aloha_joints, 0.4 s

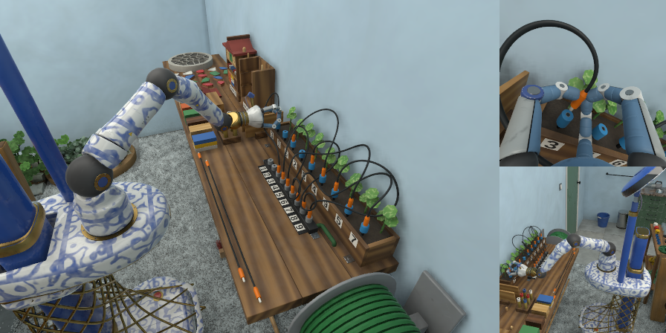R joints -40 59 -7 83 46 -55 67, 746 310 162, 100 0 -4, 0 -100 2, 7, tips 0 -13 131, 8 8 131, -3 9 130. Torso joints 521. Base. Camera 279 -726 750, 24 76 -61, 95 -32 -3
[-0.698, 1.028, -0.122, 1.456, 0.794, -0.960, 1.176, 0.05, 0.000, -0.013, 0.131, 0.008, 0.008, 0.131, -0.003, 0.009, 0.130, 0.521, 0.000, 0.000, 0.000]

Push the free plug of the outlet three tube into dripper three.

[-0.700, 1.033, -0.121, 1.454, 0.798, -0.968, 1.179, 0.04, 0.000, 0.005, 0.119, -0.012, -0.007, 0.112, 0.013, -0.007, 0.111, 0.521, 0.000, 0.000, 0.000]
